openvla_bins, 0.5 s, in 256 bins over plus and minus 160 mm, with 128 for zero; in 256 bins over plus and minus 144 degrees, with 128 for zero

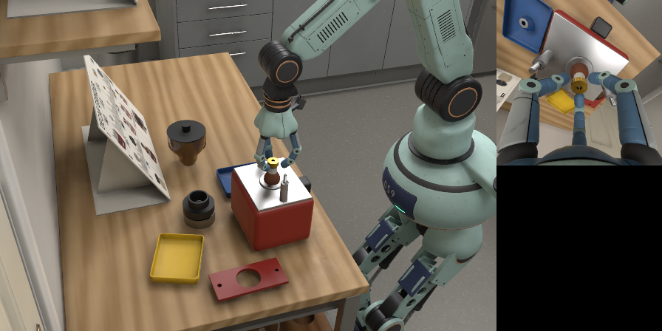R 58 -11 1319, -3 79 62, 34 59 -73, 34, tips 0 -25 146, 22 12 147, -21 13 146. Base. Camera 1002, 2 -79 -61

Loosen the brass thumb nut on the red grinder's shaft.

128 128 128 127 173 163 62 128 128 128 128 128 128 128 128 128 128 128 128
